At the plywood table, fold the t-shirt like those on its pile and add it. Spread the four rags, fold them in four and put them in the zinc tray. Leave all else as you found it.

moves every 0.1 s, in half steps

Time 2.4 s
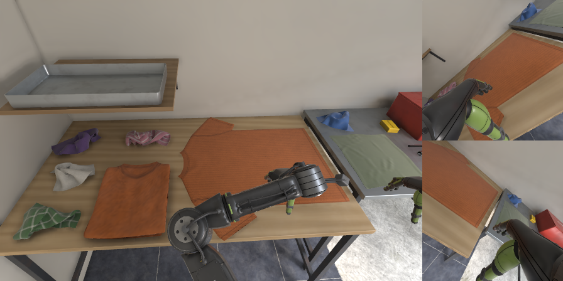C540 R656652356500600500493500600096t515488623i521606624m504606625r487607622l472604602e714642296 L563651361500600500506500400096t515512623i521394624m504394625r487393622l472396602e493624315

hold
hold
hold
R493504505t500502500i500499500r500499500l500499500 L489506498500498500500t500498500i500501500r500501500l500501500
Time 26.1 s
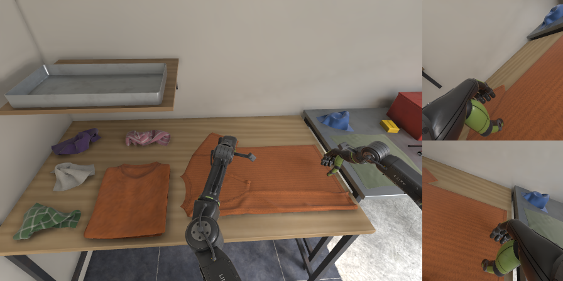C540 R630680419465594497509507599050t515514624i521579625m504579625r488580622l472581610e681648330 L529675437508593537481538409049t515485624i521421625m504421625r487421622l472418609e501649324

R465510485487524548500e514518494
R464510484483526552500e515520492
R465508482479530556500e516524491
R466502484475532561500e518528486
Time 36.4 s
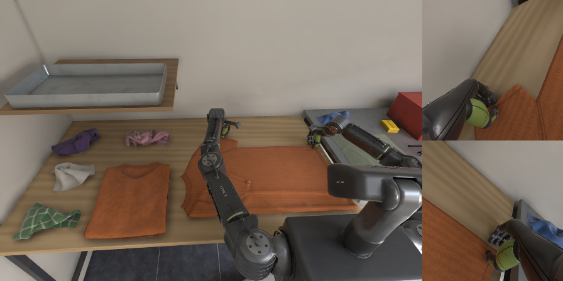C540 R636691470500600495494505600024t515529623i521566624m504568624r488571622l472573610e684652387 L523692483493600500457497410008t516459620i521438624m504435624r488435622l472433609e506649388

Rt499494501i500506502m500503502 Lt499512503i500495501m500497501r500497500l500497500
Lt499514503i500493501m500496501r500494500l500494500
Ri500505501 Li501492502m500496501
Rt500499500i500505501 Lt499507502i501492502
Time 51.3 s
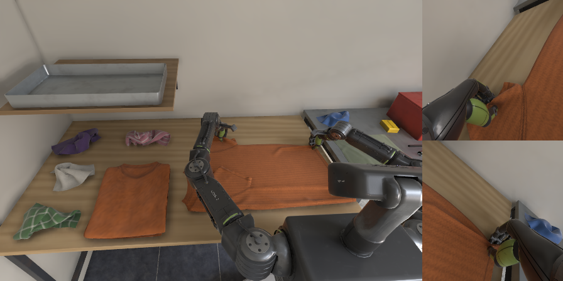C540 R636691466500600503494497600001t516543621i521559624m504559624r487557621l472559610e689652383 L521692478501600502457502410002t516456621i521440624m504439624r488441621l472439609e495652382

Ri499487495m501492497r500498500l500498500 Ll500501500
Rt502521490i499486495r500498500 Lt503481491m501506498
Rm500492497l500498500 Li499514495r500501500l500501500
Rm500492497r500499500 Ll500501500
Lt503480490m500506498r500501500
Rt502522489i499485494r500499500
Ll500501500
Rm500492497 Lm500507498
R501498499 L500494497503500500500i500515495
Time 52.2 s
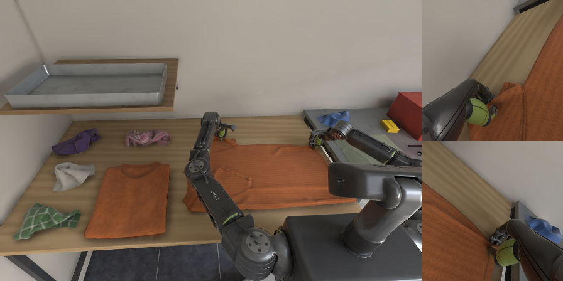C540 R636691466500600503494497600001t516543622i521559625m504559625r487554621l472556610e689652383 L521692478501600502457502410001t515456621i520440624m504440624r488443621l472442609e495652382

R501494496503500500500 L498482496503498500500r500501500
R502486494506500500500l500499500 L500466492504496498500t503479490l500501500
R502480491507500501500 L501450484505492497500i500515494m501507497r500501500
R501476490510500501500 L501444477507490495500t503478489r500501500
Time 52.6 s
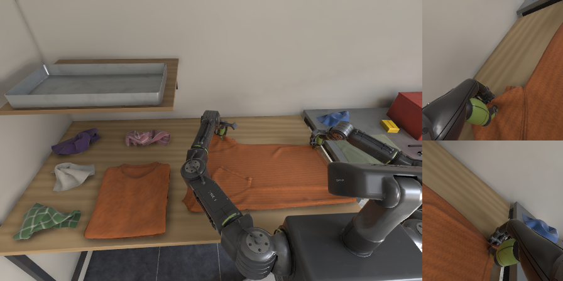C540 R636689465500600506494494600000t516543622i521559625m503558625r487554621l472556610e691652382 L520686477502600505460505408000t516456621i520440625m504441625r488444621l472442609e490650380

R498476487510500501500 L503444473508488497500i500516494l500501500
R501478487511500499500 L502446470507488498500r500501500e467478476
R502482486513500501500 L502448467507486498500e466478472
R502486486511500502500 L503454463505486497500e469478475
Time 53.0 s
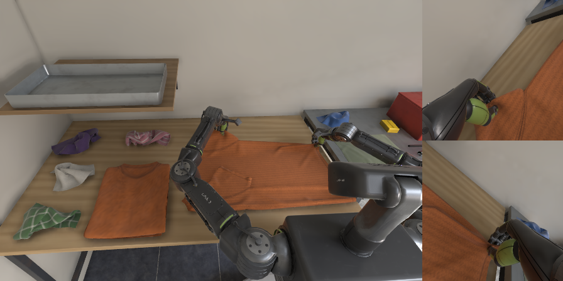C540 R636685463499599514494486599000t516543622i521559625m503558625r487554621l472555610e694651379 L521675471503599511469511405000t516456621i522441625m504441625r488445621l472443609e482646374

R503488484511500502500 L502456459505484497500
R502486483513500501500 L503458454507484498500
R502488483513500501500m501492496 L504464450508484497500
R500488482513500501500 L504468450508484497500
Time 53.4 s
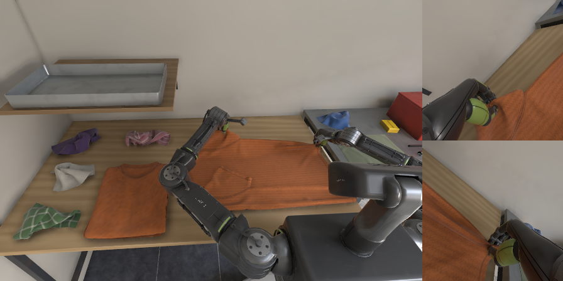C540 R636682460498597523494477597000t516543622i521559625m504558625r487554621l472555610e698652376 L521666462503598517481517403000t516456621i522441625m504441625r488445621l472443609e475643368

R502490480513500501500 L504472447507484498500
R503492479513500501500m501492497 L505474446508484500500t503478489
R503492479514500502500 L505478443508484500500
R502492480513500501500 L505484449506486500500
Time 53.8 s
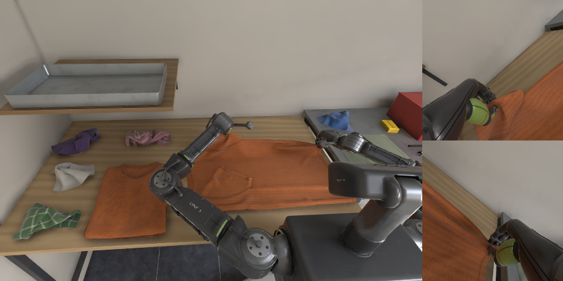C540 R637681456498594533494467594000t516543622i521559625m504558625r487554621l472555610e701653372 L522661451502597524494524403000t516456621i522440625m504441625r488445621l472443609e469642361

R502494483508500500500i499484494r500499500 L503492460503488500500m500508497
R501496490506500500500 L501496474503492500500r500501500
Rt503522489
Rm500492496 Lt503478489
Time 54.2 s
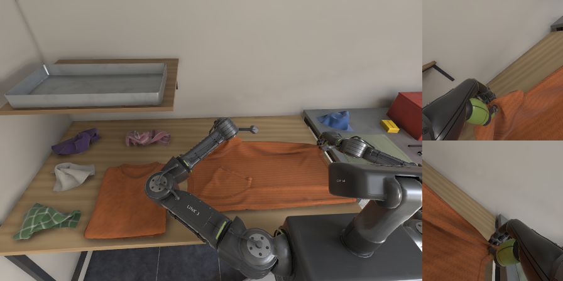C540 R637680455498593538494462592000t516543622i520559625m505558625r487553621l472555610e703654370 L522660445500596527500527404000t515455621i522440625m503441625r488446622l472443609e467642358

Li498517494
Rt503523489
R500498497 Ll500501500
Lt503477489i498517493m501509496
Ri500483494l500499500 Lr500501500
Rm500491496
Ll500501500
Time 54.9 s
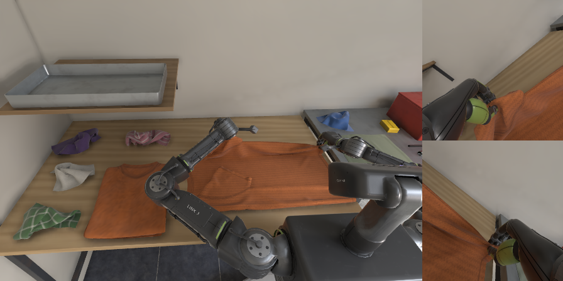C540 R637680454498593537494463593000t516544622i519559626m504558625r487553621l472554610e703654370 L522660445500596526500526404000t515455622i521440626m504441625r488447622l472444609e467642358

R497498500i501482493r500499500 L497498500i499518493 B499499500
R495498503 L495498503 B498497500
R492498506 L490496505 B496496500
R491498508t502524488 L489496506t503477488 B495495500
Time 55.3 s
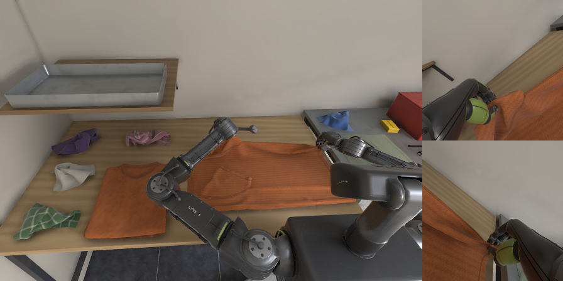C540 R637680455498593537494463593000t517543622i522559626m503558625r487552622l472554610e703654370 L522660445500597526499526403000t516455622i523441626m504441625r488447622l472445609e468642357

R486498509e491494513 L486498509 B493493500
R484498512 L484498512e501496501 B492492500
R484496515 L484496512e501494501 B492491500
R480496517 L480494514e501494501 B491490500
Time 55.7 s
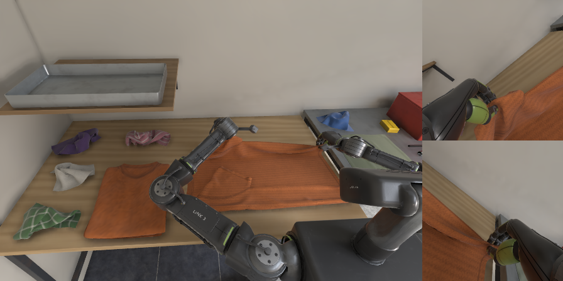C540 R637680455498593537494463593000t517543622i522559626m503558625r487552622l472554610e704653371 L522660445500597526499526403000t516455622i523441626m504441625r488447622l472445609e472641354

R477500517 L477502517 B490490500
R477496517 L476496518 B490489499
R476496518 L474496517 B489489499
R476500521 L476498518 B489488500
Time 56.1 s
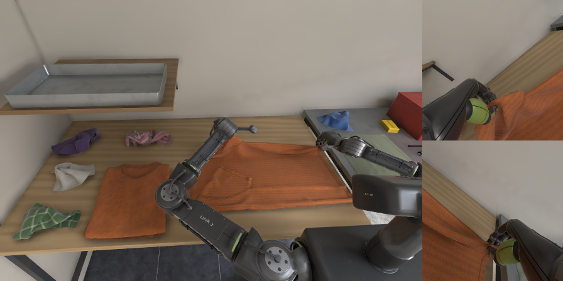C540 R637680455498593537494463593000t517543622i522559626m503558625r487552622l472554610e704653371 L522660446501597526499526403000t516455622i523441626m504441625r488447622l472445609e477642350

R477498520 L477496517 B489488500
R476498518 L476496518 B489488500
R476498518 L477498520 B489489500
R477498517 L477498517 B490489500
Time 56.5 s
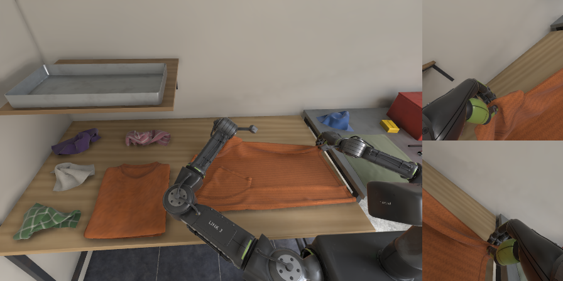C540 R637680455498593537494463593000t517543622i522559626m503558625r487552622l472554610e703654371 L522660446501597526499526403000t516455622i523441626m504441625r488447622l472445609e483642347

R478498518 L478498515 B490489499
R481498515 L481498515 B491490499
R482498514 L482498514 B492492500
R484496512501500501500 L482498511 B493493500
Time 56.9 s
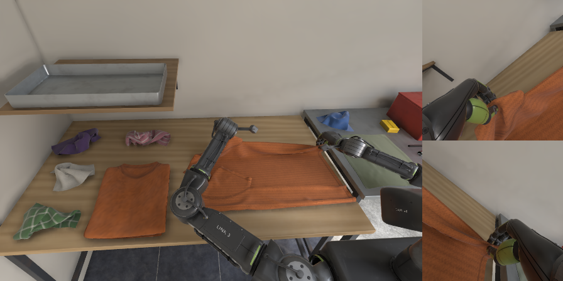C540 R637680455498593537494463593000t517543622i522559626m503558625r487552622l472554610e703654371 L523660446501597526499526403000t516455622i523441626m504441625r488447622l472445609e488642344

R485498511 L484498509 B493493500
R491498508 L489496506 B495494500
R493498505 L495496503 B496496500
L497498503 B498498500
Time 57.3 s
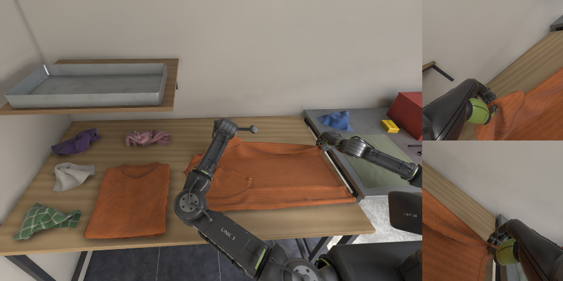C540 R637680455498593538494462592000t517543622i522559626m503558625r487552622l472554610e703654370 L523660446501597526499526404000t516455622i523441626m504441625r488447622l472445609e491643343

R497498500
hold
hold
hold
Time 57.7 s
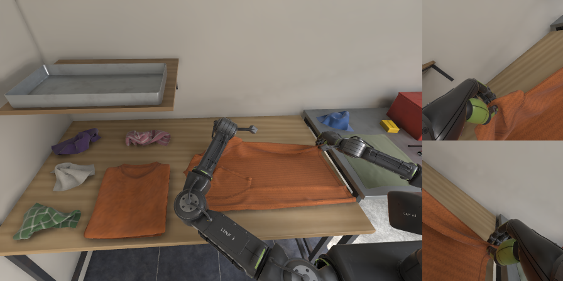C540 R637680455498593538494462592000t517543622i522559626m503558625r487552622l472554610e703654370 L522660446501596526499526404000t516455622i523441626m504441625r488447622l472445609e491643343

hold
hold
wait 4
R501498496503500500500 L503498487503496500500
R502498491506500500500 L504500474506492500500
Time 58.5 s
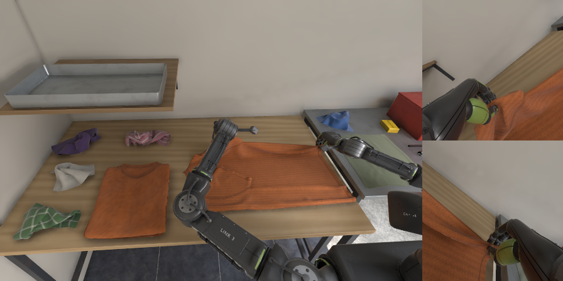C540 R637680455498592539494461592000t517544622i522559626m503558625r487552622l472554610e703654370 L523660444500596528501528404000t516455622i523441626m504441625r488447622l472445609e491643342

R503498484510500501500 L503502457510490501500
R503498481511500502500 L504504447511486502500
R504500480511500502500 L507508444511484502500
R504500480513500501500 L507512447511484502500
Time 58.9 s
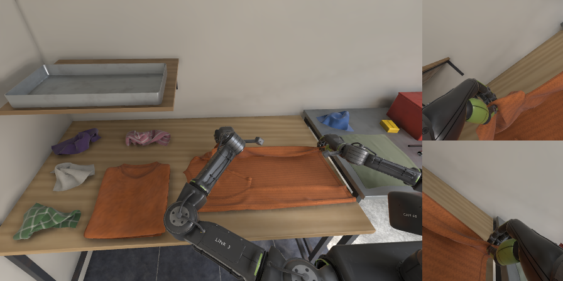C540 R638680451497589546495454588000t517544622i522559626m503558625r487552622l472554610e706657368 L523662434496593536511536407000t515454622i523441626m504443625r488447622l472445609e485645334

R505502483513500501500 L504514447511484502500r500501500
R503502481516500501500 L504516447511484502500
R503504481516500501500m501490496 L505520449511486502500
R502504480516500501500 L506524452511486502500
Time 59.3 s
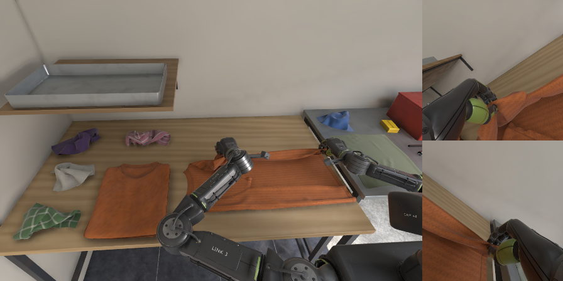C540 R638681448497583556495444583000t517544622i522559626m504558626r487552622l472554610e709660365 L523666423490589544521545413000t515454622i523441626m504443625r488448622l472445609e481648326

R500506482514500502500 L504530456510486504500
R502508483514500502500l500499500 L505534459510486504500
R503510484516500501500 L505538461510486504500
R502512483517500502500 L502538464509486505500e498510493
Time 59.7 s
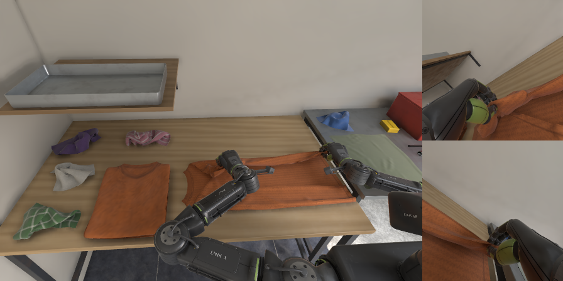C540 R638683445496576565495435576000t517544622i522560626m504558626r487552621l472554610e711665362 L524674415483585549529552420000t515453621i523441626m504443625r488448622l472445609e480651322

R502514483517500502500 L504542469507486504500e501508501
R502514486517500502500r500499500e506518490 L505542473509486502500e503516505
R502512489514500502500 L506538481506488502500
R501508493510500501500 L504528490503492503500
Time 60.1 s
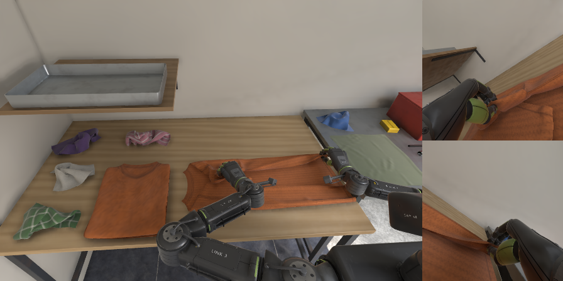C540 R638686443495568573496427568000t517544622i522560626m504558626r487552622l472553610e713669360 L524683410476582552535557426000t515453621i523441626m504443625r488448622l472445609e480654322

R501504496506500500500 L501512496
hold
R500498497 L500498497
hold
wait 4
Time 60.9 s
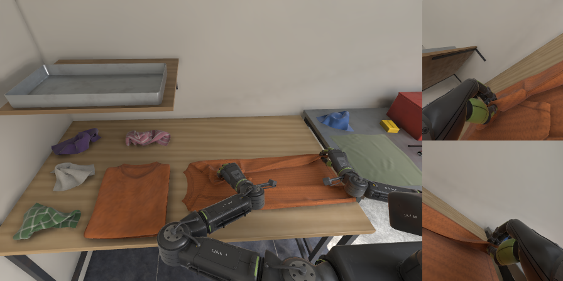C540 R638686443495567574496426567000t517544622i522560626m504558626r487552622l472553610e713670360 L524684410475582552535557426000t515453621i523441626m504443625r488448622l472445609e481655323

hold
hold
R501496499494500500500t501520491i498483494m501491496r500501500l500501500 L501496499496500499500t503482491i497516494m500507497r500499500
R503496497487500499500t500507497i498491497m500496497r500504500l500505500 L501496499493500496500t502495498i498508497m500503499r500496500l500496500
R503496497486500498500t498494502i498498499m500500499r500508500l500507500 L501496499491500495500t501509502i498501499m500499500r500493500l500493500
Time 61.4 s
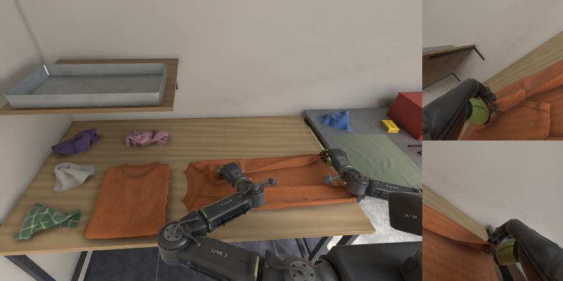C540 R638686442496571570496430571001t517543622i522559626m504558626r487554621l472556610e713669360 L524684410477584549536554424000t514455622i522441626m503443625r488445621l472443609e481655323

R501496496486500498500t498488502i499503499m500504499r500508500 L501496499490500494500t501515503i499497500m501495501r500492500l499491500
R501496496484500499500t499486502i500504500m500505500r500508500l500506500 L501494499488500495500t501516503i499495500m501493501r500493500l500493500
R501494496484500499500i500505500m500505500l500506500 L501496499490500496500t500511501i500494500r500494500l500495500
R503494497484500499500t500494500i500504500m500504500r500505500l500507500 L501496499491500495500i500495500m500496500r500495500l501496500
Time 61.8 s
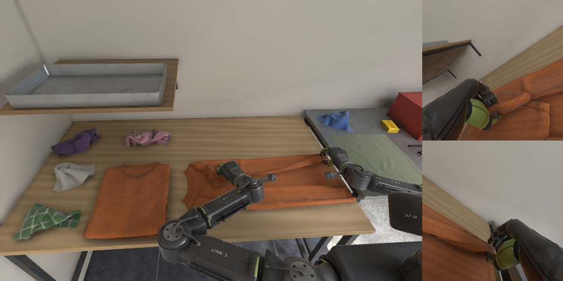C540 R638686442496579561495438579019t515529625i521563625m504564625r487563621l472565610e713666361 L524684410480589542538546420020t515471625i521436625m504436626r488436621l472434609e481654324

R501494496484500499500t500496500i500505500m500505500r500505500l500507500 L501496499490500494500t500504500i500496500m500496500r500495500l500495500
R501496496486500498500t500497500i500505500r500505500 L501496499488500495500t500503500i500496500m500496500r500496500
R500496497486500498500t500496500i500505500m500505500r500505500l501505500 L501496499490500496500t500505500i500495500m500495500r500495500l500495500
R501496499484500499500t500496500i500504500m500504500r500504500l501504500 L501496499491500495500m500496500r500496500l500496500
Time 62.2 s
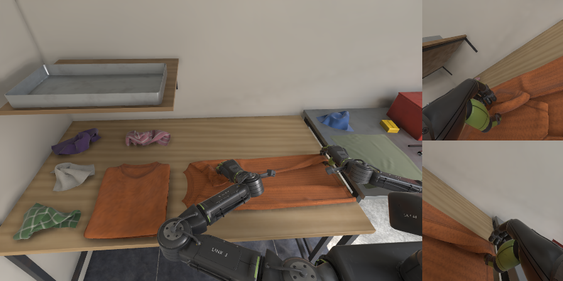C540 R638686441497585552495448585030t515525624i521569625m504569625r487570621l473572610e712663362 L524684410484592534540538416030t515476624i521431625m504431626r488430621l472428609e481653324

R501496496484500499500t500495500i500504500m500505500r500505500l500505500 L499496499491500495500t500505500i500495500m500495500r500495500l500495500
R503496497486500498500t500495500i500504500m500504500r500504500l500504500e498482506 L499496499488500495500t500504500i500496500m500496500r500496500l500496500
R501496499486500498500t500495500i500505500m500505500r500505500l500505500 L501496499488498495500t500505500i500495500m500495500r500495500l500495500
R501496499484500499500t500496500i500504500m500504500r500504500l500504500 L501496499490500496500t500504500i500496500r500496500l500496500
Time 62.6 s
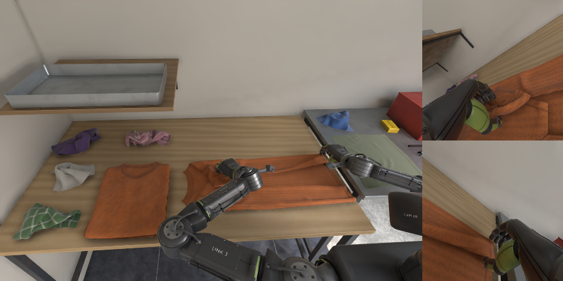C540 R638686440498591542494458590041t515519624i521575625m504575625r487575622l473578610e711659364 L524684409487596527541530414041t515481624i521425625m504425626r488424622l472422609e481651325

R501496496486500501500t500497500 L501498499491500495500t500503500
L501496499
L501496499499500499500
R501498499500500500500
hold
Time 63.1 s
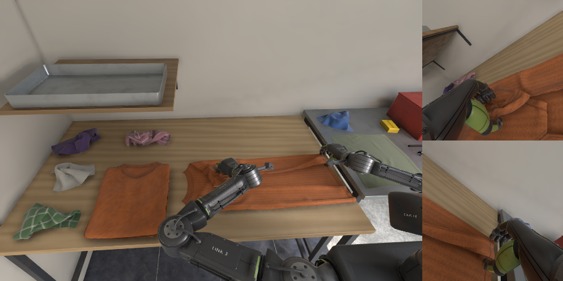C540 R638686440497593538494462592045t515517624i521576625m504577625r487577621l472579610e711658365 L524683409489597523542526413045t515483624i521423625m504424626r488423622l472421609e481651326

L501498499
hold
hold
L501500501
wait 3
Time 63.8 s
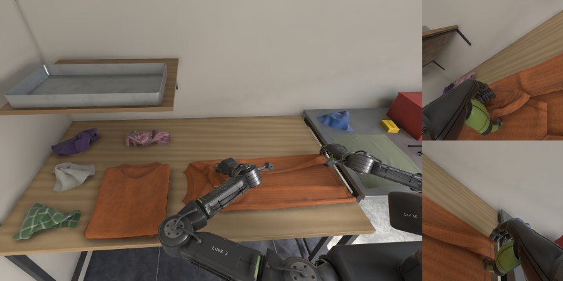C540 R638686440497593538494462592045t515517624i521576625m504577625r487577621l472579610e711658365 L524684410489597523542526413045t515483624i521423625m504424626r488423622l472421609e482651326

R499496501493500499500 L500496500494500498500
R500494506486500498500 L497498503488500495500
R501494511477500499500 L495498506483500493500
R499494513472500499500 L493498507477500490500
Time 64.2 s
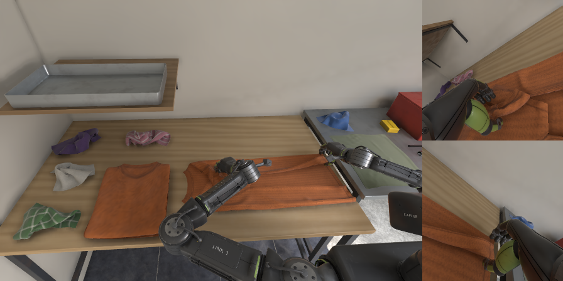C540 R638686441498596528494472596045t515517624i521576625m504577625r487577621l472579610e708656366 L524684410492598516542517411045t515483624i521423625m504424626r488423622l472421609e482650328

R497492513470500498500 L495498509474500487500
R499494513469500496500e466470523 L496500507474500487500
R499494513467500498500 L495500506475498489500
R499494510469500499500 L496498504477500487500
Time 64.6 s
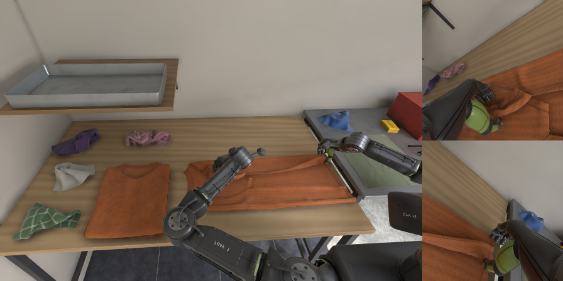C540 R638685443500600504494496600045t515517624i521576625m504577625r487577621l472579610e701651371 L523685412501600496543496410045t515483624i521423625m504424626r488423622l472421609e484649332

R499496507469500499500 L497498503477500487500
R500498506470500498500 L500500500477500487500
R501500499470500498500 L502502491477500490500e508492515
R501502490473500497500 L507502480480500490500
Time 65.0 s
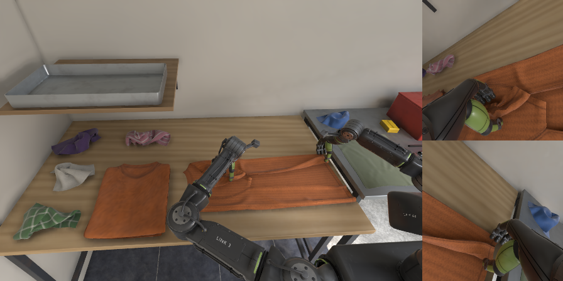C540 R637685443501598481493519598045t515517624i521576625m504577625r487577621l472579610e693648375 L523685411511597478542476412045t515483624i521423625m504424626r488423622l472421609e487648336

R503502481480500498500 L510502471486500495500
R503502476486500498500 L514502467491502498500
R504502471490500499500 L515500465496504499500
R502502467494500500500 L515500465496504499500
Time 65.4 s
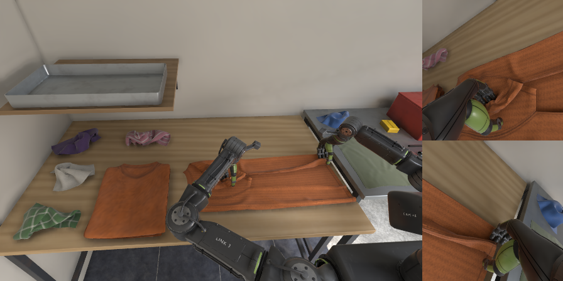C540 R638685438502595469494531595045t515517624i521576625m504577625r487577621l472579610e691647376 L525686404513595471539468414045t515483624i521423625m504424626r488423622l472421609e486648335

R504502466496502502500 L515500465499504499500
R505502464496502499500 L515500465499504499500
R505500464 L516498466499506499500
R504498466497500500500 L516498466499508499500
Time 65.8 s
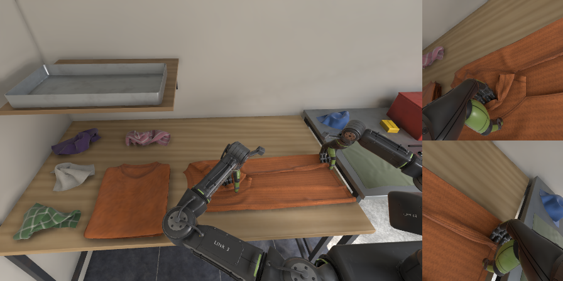C540 R638686431502594467495533594045t515517624i521576625m504577625r487577621l472579610e695648374 L528686397513594469536466413045t515483624i521423625m504424626r488423622l472421609e484648331

R505498467 L514498467499508499500
R502498467 L514496467499508499500
R502496467 L513496464500508500500
R502496467 L513496464500510500500
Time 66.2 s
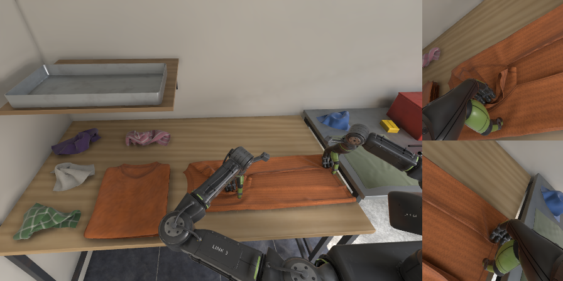C540 R638686424502594466495534594045t515517624i521576625m504577625r487577621l472579610e699649372 L531686390511594468531466411045t515483624i521423625m504424626r488423622l472421609e482649327

R504496466e519494490 L515494468500512500500
R504494466500498500500 L517492472500514500500
R508486470504496501500 L519484482504518501500
R511476475507492501500 L518474492507520501500e499488501
